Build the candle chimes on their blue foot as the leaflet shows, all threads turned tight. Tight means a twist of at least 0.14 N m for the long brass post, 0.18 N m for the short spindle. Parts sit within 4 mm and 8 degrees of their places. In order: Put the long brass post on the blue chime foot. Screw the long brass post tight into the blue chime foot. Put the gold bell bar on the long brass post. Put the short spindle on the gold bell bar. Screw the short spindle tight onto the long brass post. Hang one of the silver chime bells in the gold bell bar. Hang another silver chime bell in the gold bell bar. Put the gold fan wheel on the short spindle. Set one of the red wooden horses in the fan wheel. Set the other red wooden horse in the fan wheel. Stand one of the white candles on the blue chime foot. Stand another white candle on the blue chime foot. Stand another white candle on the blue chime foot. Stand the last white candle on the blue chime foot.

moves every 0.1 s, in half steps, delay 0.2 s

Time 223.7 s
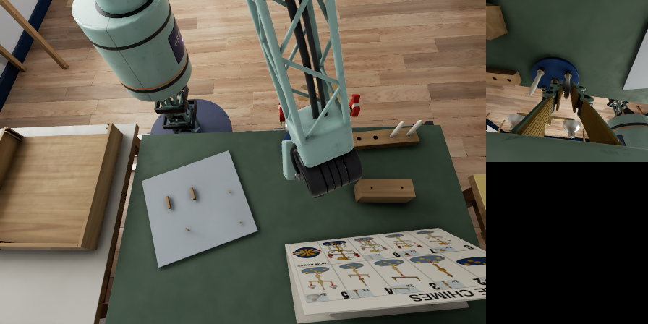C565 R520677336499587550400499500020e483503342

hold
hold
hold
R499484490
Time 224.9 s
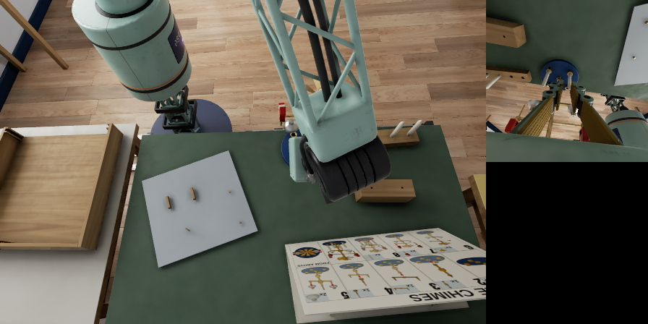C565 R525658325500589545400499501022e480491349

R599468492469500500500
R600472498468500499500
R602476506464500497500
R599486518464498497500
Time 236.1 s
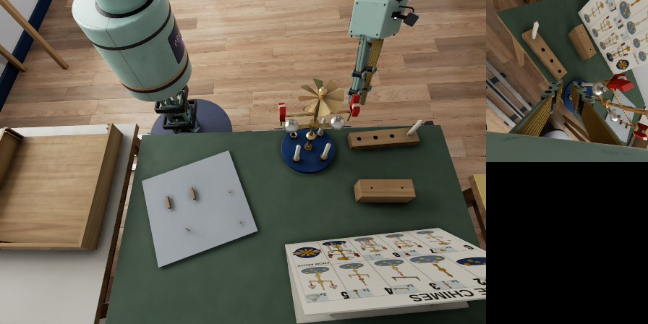C565 R564662369491585448438454436024e522484425

R523502497500470516500
R520502498501474514500
R517502499500478512500
R516502500500478512500
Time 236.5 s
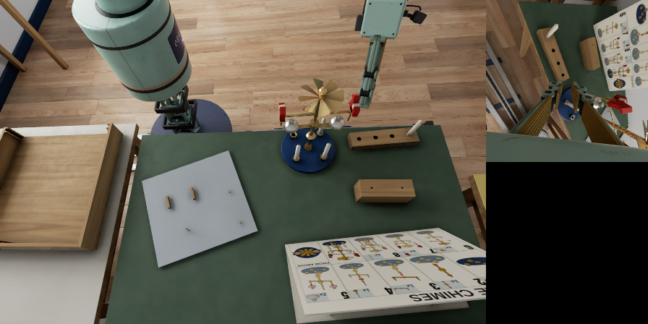C565 R570662368493584446461448424024e524486426

R519502500499476513500
R520502498500472516500
R523502497500470516500
R524500498500470516500
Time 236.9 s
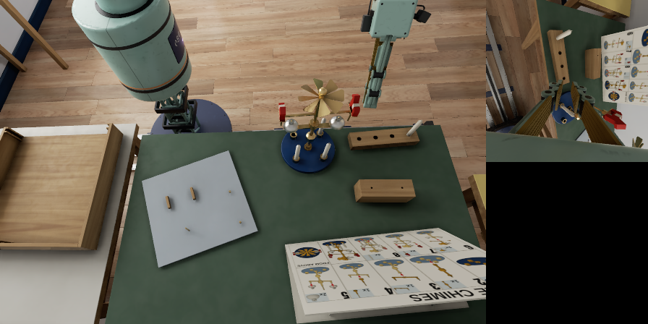C565 R573663368493583445481445419024e525488426

R523502500500470519500
R523502500500470519500
R522502499498472515500
R517502499499476513500
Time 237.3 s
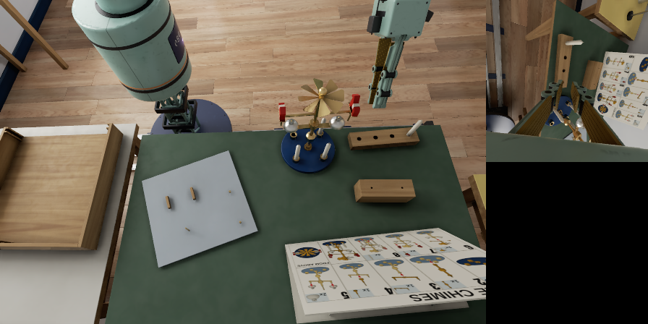C565 R579663368494583444508444417024e527490427

R517502499500478512500
R517502499500478512500
R519500500498476515500
R522502499498472518500
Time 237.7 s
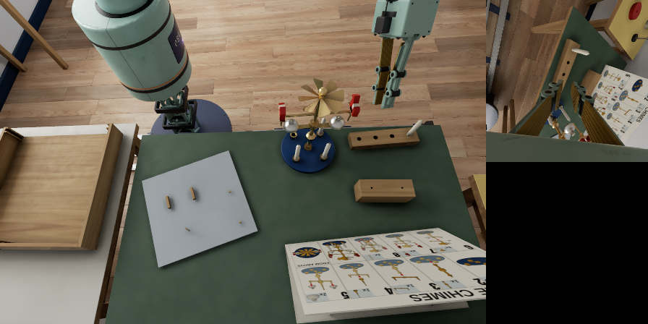C565 R583664367496582443529446421024e529492428

R524504498498470518500
R524502498498470518500
R524502498497470520500
R522502499498472518500
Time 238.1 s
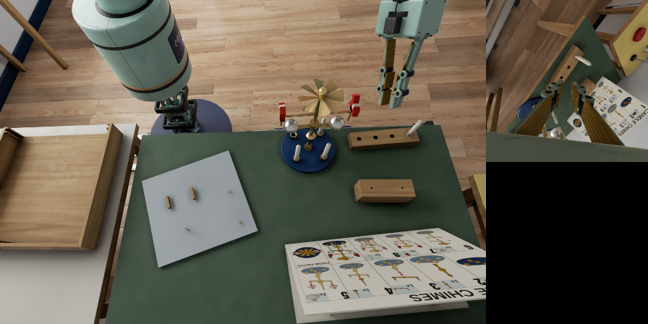C565 R588664367497581441552451430024e530495429

R519502500498476515500
R515500498497478512500
R517502499499478513500
R519502500498478515500
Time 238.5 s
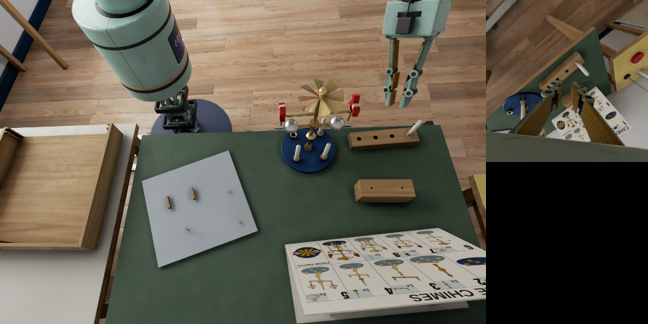C565 R592664367498580440571459443024e532497429

R522502499498474518500
R523504500497470520500
R523502497497470520500
R526502500497470520500
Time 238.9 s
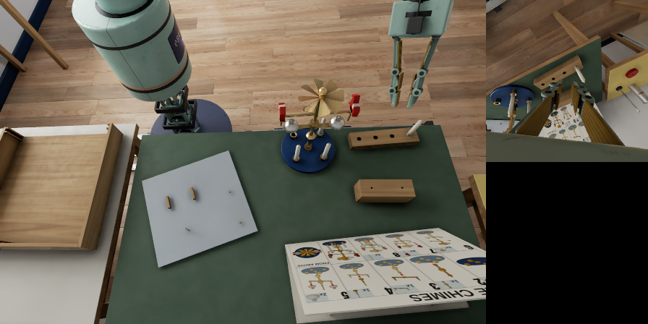C565 R596665367499579439585469458024e534500430

R524502498497470520500
R524502498496470521500
R524502498496470521500
R523504497497472520500
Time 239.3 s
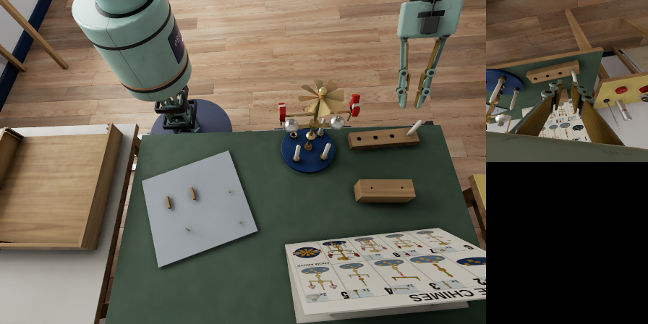C565 R602665367500578437597484480024e536503431

R519516488497476517500
R516526477497480512500
R509530473
R504524479500496500500
